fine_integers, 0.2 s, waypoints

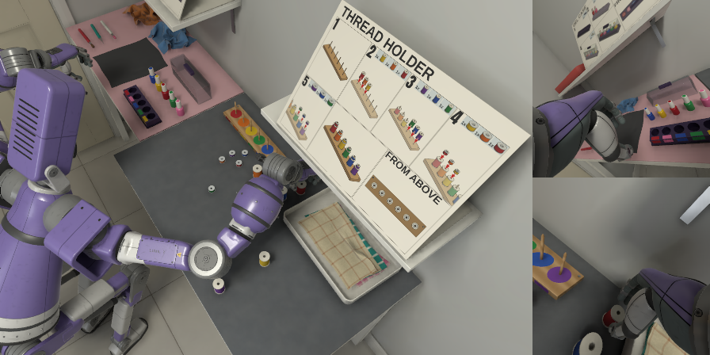R 624 -533 51, 4 -1 -100, 96 -28 4, 43, tips 15 18 125, 21 76 126, 4 76 125, -13 76 122. L 519 245 202, 34 3 -94, -94 -8 -34, 40, tips 15 -19 124, 21 -74 126, 4 -74 125, -13 -74 122. Base. Camera -9 -814 1081, 47 31 -83, 55 -84 0
62359,-53284,5115,24826,18683,335,4327,1509,1775,12455,2091,7597,12551,416,7609,12536,-1261,7628,12198,51937,24513,20170,-21138,19307,-3420,3999,1470,-1915,12419,2116,-7407,12552,419,-7421,12509,-1260,-7445,12204,0,0,0

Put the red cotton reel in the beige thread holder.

62415,-53365,4215,24837,18670,361,4310,1520,1751,12456,2087,7607,12551,418,7615,12533,-1256,7555,12198,51931,24514,20176,-21138,19305,-3419,3978,1482,-1961,12421,2111,-7339,12548,424,-7354,12503,-1257,-7411,12200,-6,-15,-1
